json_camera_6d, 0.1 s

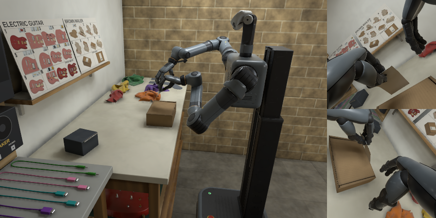R 17 -179 1637, -1 93 37, -85 19 -50, 83, tips 17 -3 123, 28 97 125, 6 97 125, -17 97 121. L -13 -126 1494, -65 67 36, 74 65 14, 0, tips 17 -39 124, 24 -51 124, 6 -51 125, -13 -48 120. Base. Camera 1465, 2 -93 -37
{"right": {"position": [0.017, -0.179, 1.637], "rotation": [0.532, 0.315, -0.786, -0.847, 0.187, -0.498], "gripper": 0.083, "thumb": [0.017, -0.003, 0.123], "index": [0.028, 0.097, 0.125], "middle": [0.006, 0.097, 0.125], "ring": [-0.017, 0.097, 0.121]}, "left": {"position": [-0.013, -0.126, 1.494], "rotation": [0.140, -0.361, 0.922, 0.743, 0.654, 0.143], "gripper": 0.000, "thumb": [0.017, -0.039, 0.124], "index": [0.024, -0.051, 0.124], "middle": [0.006, -0.051, 0.125], "ring": [-0.013, -0.048, 0.120]}, "base": [0.000, 0.000, 0.000]}

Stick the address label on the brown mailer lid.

{"right": {"position": [0.017, -0.179, 1.636], "rotation": [0.532, 0.315, -0.786, -0.847, 0.187, -0.498], "gripper": 0.083, "thumb": [0.017, -0.004, 0.124], "index": [0.028, 0.097, 0.125], "middle": [0.006, 0.096, 0.125], "ring": [-0.017, 0.097, 0.121]}, "left": {"position": [-0.011, -0.126, 1.497], "rotation": [0.140, -0.361, 0.922, 0.745, 0.652, 0.142], "gripper": 0.000, "thumb": [0.019, -0.053, 0.119], "index": [0.023, -0.044, 0.122], "middle": [0.006, -0.047, 0.123], "ring": [-0.013, -0.048, 0.120]}, "base": [0.000, 0.000, 0.000]}
